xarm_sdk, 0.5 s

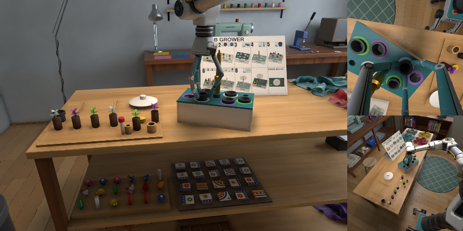R 529 -496 113, 0 0 -100, 37 93 0, 39, tips 0 -25 199, 23 13 199, -23 13 199. Base. Camera -301 -303 408, 91 -9 -41, -11 -99 -2
arm.set_servo_cartesian([529.4, -496.1, 113.2, -179.9, 0.2, 158.1])
arm.set_gripper_position(190)
arm.move_thumb(0.0, -25.0, 199.1)
arm.move_index(22.6, 13.5, 198.9)
arm.move_middle(-23.0, 13.3, 199.0)
base.move(0.0, 0.0, 0.0)

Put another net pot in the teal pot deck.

arm.set_servo_cartesian([529.4, -495.7, 101.0, -180.0, 0.2, 158.1])
arm.set_gripper_position(119)
arm.move_thumb(0.0, -17.9, 197.7)
arm.move_index(13.7, 7.9, 196.3)
arm.move_middle(-12.9, 7.5, 196.0)
